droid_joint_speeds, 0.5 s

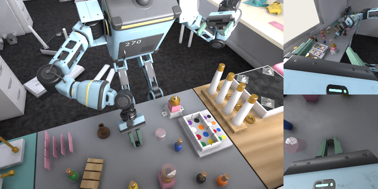R joints 106 46 -90 107 -136 65 66, 610 -212 17, 57 4 -82, 7 -100 0, 20. L joints 49 48 29 144 -76 76 -22, 376 236 325, 52 -82 -27, -84 -42 -34, 110. Torso joints 333. Base. Camera 951 -308 737, -62 22 -75, 35 94 -2

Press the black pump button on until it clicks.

[0.06, 0.01, 0.05, 0.07, 0.08, 0.08, -0.03, 0.92, 0.00, 0.00, 0.00, 0.00, 0.00, 0.00, 0.00, 0.00, 0.000, 0.000, 0.000, 0.000]
